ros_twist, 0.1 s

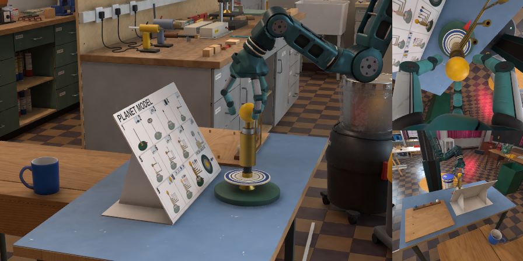R 464 170 237, -2 0 -100, -100 -2 2, 68, tips 0 -43 153, 37 21 152, -36 21 153. Base. Camera 174 1817 647, 24 -93 -27, -97 -25 0

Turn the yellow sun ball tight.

twist: {linear: {x: 0.000, y: 0.000, z: 0.000}, angular: {x: 0.00, y: 0.00, z: 0.00}}
gripper: {position: 0.061}
thumb: {thumb_x: 0.000, thumb_y: 0.057, thumb_z: 0.000}
index: {index_x: -0.054, index_y: -0.027, index_z: 0.000}
middle: {middle_x: 0.052, middle_y: -0.032, middle_z: 0.000}
cmd_vel: {linear: {x: 0.000, y: 0.000}, angular: {z: 0.00}}
